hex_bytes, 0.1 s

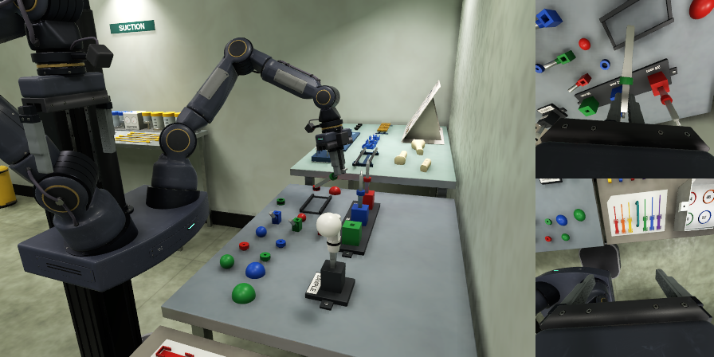R -301 135 567, 0 100 0, -39 0 -92, 110. L 204 343 1088, 16 97 -19, 78 0 62, 11. Base. Camera 1294, -1 31 95, 100 4 0

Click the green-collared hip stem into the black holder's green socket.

8008008008008008000006F17477FE7DC6927E5FF7800800800
